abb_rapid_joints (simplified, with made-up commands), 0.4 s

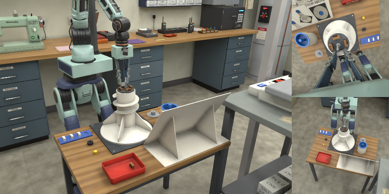R joints 23 14 32 128 -12 40 26, 388 44 288, 1 0 -100, -13 -99 0, 27. Torso joints 403. Base. Camera 1421 -655 737, -71 58 -40, 63 77 1
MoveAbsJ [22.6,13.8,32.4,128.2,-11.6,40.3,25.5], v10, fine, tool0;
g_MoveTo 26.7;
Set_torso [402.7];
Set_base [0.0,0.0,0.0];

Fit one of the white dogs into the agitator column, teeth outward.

MoveAbsJ [22.2,14.6,32.0,128.5,-12.4,39.3,26.2], v20, fine, tool0;
g_MoveTo 14.9;
Set_base [-0.2,0.0,0.0];
